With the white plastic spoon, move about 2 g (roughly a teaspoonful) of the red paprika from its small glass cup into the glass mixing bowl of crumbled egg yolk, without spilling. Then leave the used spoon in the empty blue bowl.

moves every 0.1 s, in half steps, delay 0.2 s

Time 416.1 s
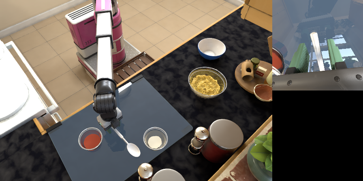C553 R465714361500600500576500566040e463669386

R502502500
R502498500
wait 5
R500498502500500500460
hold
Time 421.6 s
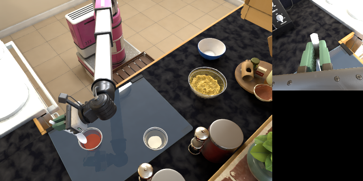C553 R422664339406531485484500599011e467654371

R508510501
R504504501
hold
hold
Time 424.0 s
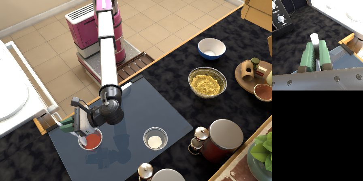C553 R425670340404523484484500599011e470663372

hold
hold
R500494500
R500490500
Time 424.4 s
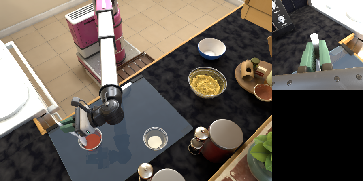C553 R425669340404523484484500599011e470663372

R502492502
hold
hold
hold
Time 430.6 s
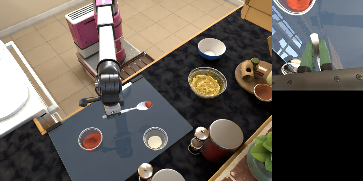C553 R469685360488599496467500594011e473643387

R591494540500494502500
R591494540500494502500
R593494539500494502500
R591494538500494502500
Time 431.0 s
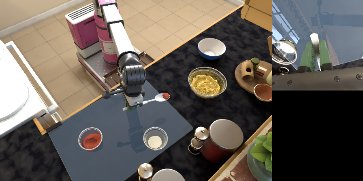C553 R489685369487599495462500593011e491643395

R593496540498494502500
R591494540498494502500
R589494538498496502500
R582492535494496501500
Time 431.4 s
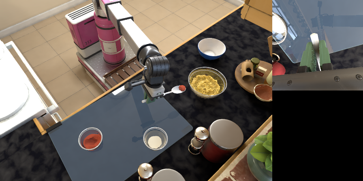C553 R509684377486599493458500591011e510642404

R570490531490496502500
R557486525481496503500
R546484519475496502500
R532482517471496504500
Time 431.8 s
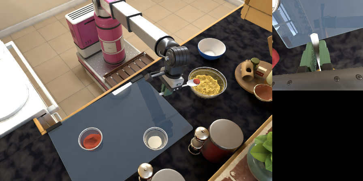C553 R527682385484598488455504589011e527642413

R526480516465496503500
R522480515463496502500
R520480517463498504500
R521480519463498504500
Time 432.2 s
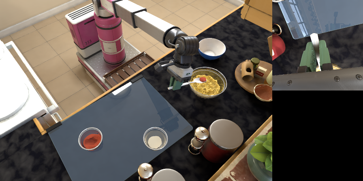C553 R535679389482593467452522585011e535641427

R519480521463498504500
R515478522463498506500
R512476524464498509500
R510474528464500511500
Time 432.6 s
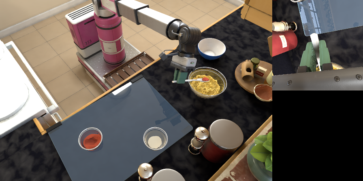C553 R539675393480579442450543575011e539644443

R512474530464500511500
R512476530464500511500
R510478530464500511500
R511480534464500511500
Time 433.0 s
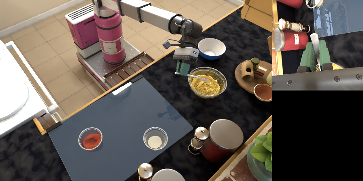C553 R542670399475559423445557561011e543648457

R511482536466500511500
R511486534466500511500
R511490532466500511500
R508492529472500510500
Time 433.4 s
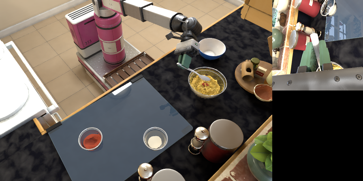C553 R544665406472534410440567544011e546656470

R506494525479500507500
R505496517485500504500
R505498509490500502500
hold
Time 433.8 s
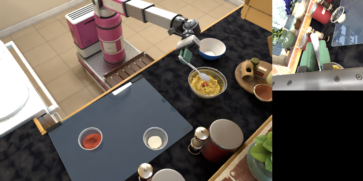C553 R546664413470512405435570530011e548664479

hold
R500498500
hold
hold
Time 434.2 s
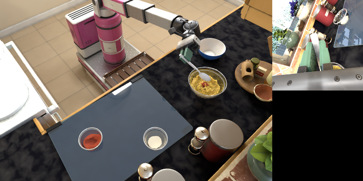C553 R547664414470507405435571526011e548666480

hold
R498500500
R496500497
R496500497
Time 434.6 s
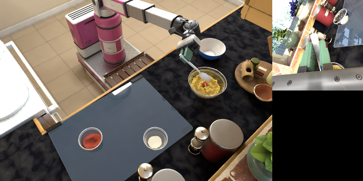C553 R547664414470507405435571526011e548666481

hold
hold
hold
hold
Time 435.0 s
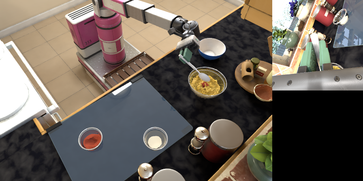C553 R546664414470508405435571526011e548666480

hold
hold
hold
hold
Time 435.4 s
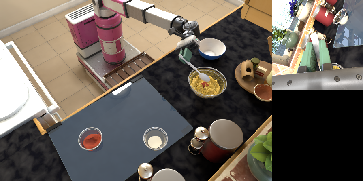C553 R546664414470508405435571526011e548666480

R500498500
hold
hold
hold
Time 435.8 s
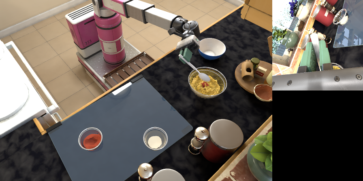C553 R546664414470508405435571526011e548666480

hold
hold
hold
R503494505502500500500
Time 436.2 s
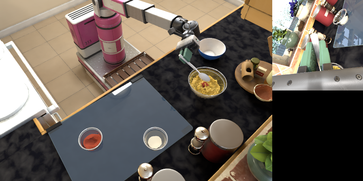C553 R546664414470508405435571526011e548666480

R504488511508502501500
R509480520516502500500
R514476528522502499500
R517474535529504498500
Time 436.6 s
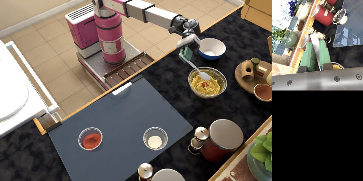C553 R547663415469510405434570528011e548664481

R521478538533504499500
R523488538535504499500
R523498536535504499500
R523506534535504499500
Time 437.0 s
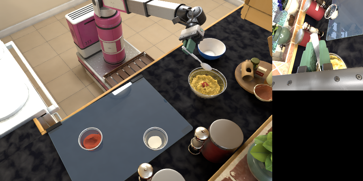C553 R550659421468526409436564542011e553652485

R523512536536504500500
R523518536536504500500
R523520534535504499500
R523522536535504499500
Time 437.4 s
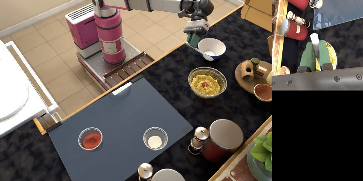C553 R556659430465552422438549561011e559643487

R523522538537504498500
R522524540537504498500
R524528540535504499500
R524532544535504499500
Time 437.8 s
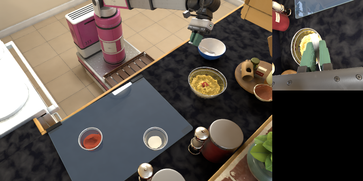C553 R561665438464571439440532573011e564639486

R523534546535504499500
R520534543531504499500
R518532539524502500500
R512524528518502499500
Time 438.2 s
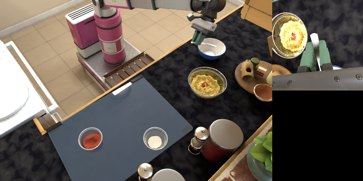C553 R566672448463584461442512581011e569639485

R507514517512502500500
R503504509
hold
R500498500
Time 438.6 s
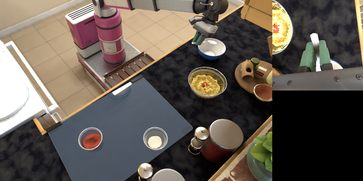C553 R569677454462589474444500583011e572642485

hold
hold
hold
hold
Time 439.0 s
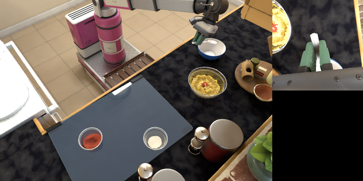C553 R569677455462589474444500583011e572642486

hold
hold
hold
hold
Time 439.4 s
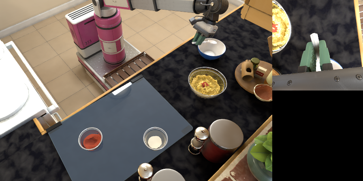C553 R569677455462589474444500583011e572642486

hold
hold
hold
hold
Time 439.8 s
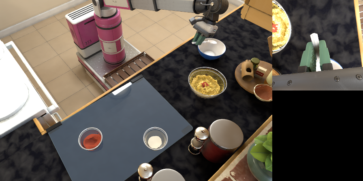C553 R569677455462589474444500583011e572642486

hold
hold
hold
hold
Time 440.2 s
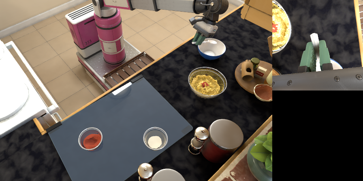C553 R569677455462589474444500583011e572642486

hold
hold
hold
hold
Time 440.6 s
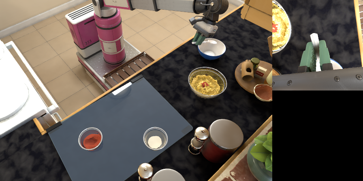C553 R569677455462589474444500583011e572642486

hold
hold
hold
hold
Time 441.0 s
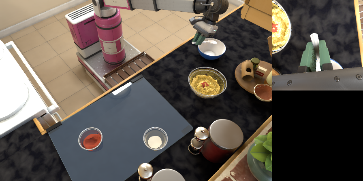C553 R569677455462589474444500583011e572642486

hold
hold
hold
hold
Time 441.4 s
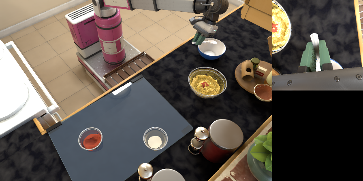C553 R569677455462589474444500583011e572642486

hold
hold
hold
hold
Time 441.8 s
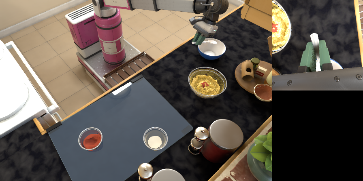C553 R569677455462589474444500583011e572642486

hold
hold
hold
hold
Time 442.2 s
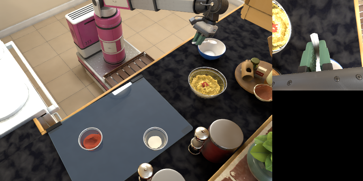C553 R569677455462589474444500583011e572642486

hold
hold
hold
hold
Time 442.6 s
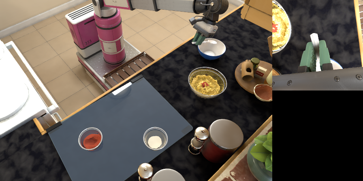C553 R569677455462589474444500583011e572642486

hold
hold
hold
hold
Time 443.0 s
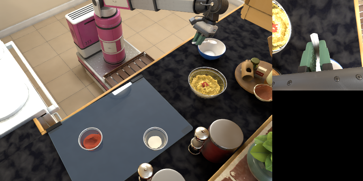C553 R569677455462589474444500583011e572642486

hold
hold
hold
hold
